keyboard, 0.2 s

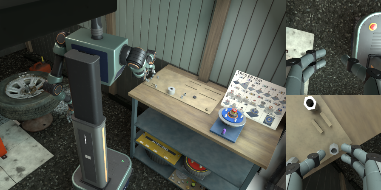R 116 1142 1692, 0 100 -1, -94 -1 -35, 30, tips 0 -24 145, 12 23 147, -12 23 146. L -510 1435 1419, -12 99 3, 88 12 -46, 30, tips 0 24 145, 12 -23 147, -12 -23 147. Base. Camera 2028, 4 62 79, 100 -6 0

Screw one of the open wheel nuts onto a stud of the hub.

R> f11
